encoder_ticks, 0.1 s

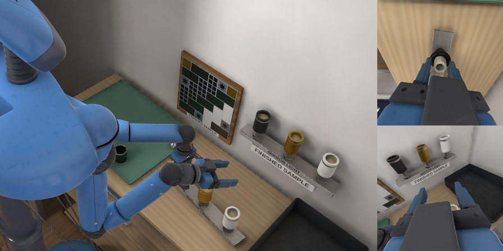R joints 29 -11 142 0 -60 0, 468 -427 359, 83 -45 -32, -48 -88 0, 72. L joints -42 43 44 0 -87 122, 522 -176 96, 0 0 -100, 99 -16 0, 43. Torso joints 807. Base. Camera -364 -881 1573, 54 42 -73, 68 -73 8
2374,1922,3667,2049,1369,2049,72,1574,2540,2548,2046,1055,3439,43,807,0,0,2048

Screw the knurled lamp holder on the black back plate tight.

2374,1922,3667,2049,1369,2049,72,1575,2542,2542,2046,1057,3712,43,807,0,0,2048
